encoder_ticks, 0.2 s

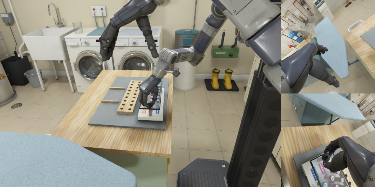R joints 26 27 -79 99 14 -69 22, 416 45 113, -1 0 -100, 79 61 0, 19, tips 13 28 124, 25 63 125, 6 62 125, -10 43 56, -22 41 51. L joints 81 90 -48 106 87 -96 23, 420 361 471, 0 0 -100, -100 0 0, 96, tips 15 12 123, 21 -106 124, 4 -106 125, -13 -107 122, -28 -104 102. Torso joints 685. Base. Camera 321 816 627, 15 -85 -50, -99 -15 -5
2348,2354,1148,3178,2210,1268,2297,19,13,28,124,25,63,125,6,62,125,-10,43,56,-22,41,51,2974,3073,1497,3254,3033,955,2305,96,15,12,123,21,-106,124,4,-106,125,-13,-107,122,-28,-104,102,685,0,0,2048

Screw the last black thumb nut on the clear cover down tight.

2181,2323,1228,3158,1977,1115,2656,5,19,49,118,23,52,121,6,54,121,-10,43,56,-22,42,50,2974,3073,1496,3254,3032,956,2305,96,15,12,123,21,-106,124,4,-106,125,-13,-107,122,-28,-104,102,685,0,0,2048
